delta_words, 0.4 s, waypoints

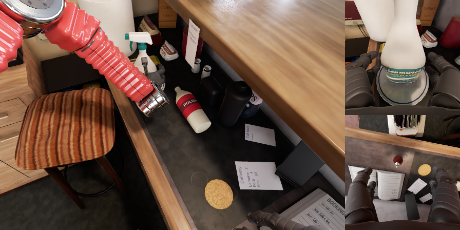R 178 349 -20, -1 100 0, -61 0 79, 126, tips 18 -74 147, 18 74 147, -18 74 147, -18 -74 147. L -83 507 559, -19 40 90, 98 0 21, 109, tips 19 63 146, 18 -62 147, -18 -62 147, -18 63 147. Camera 584, 4 81 59, 100 -4 0

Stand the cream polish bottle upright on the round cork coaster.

R away 1 tipaway 0r500500500 L right 4 up 8 near 17 open 1t500500500i500500500m500500500r500499500
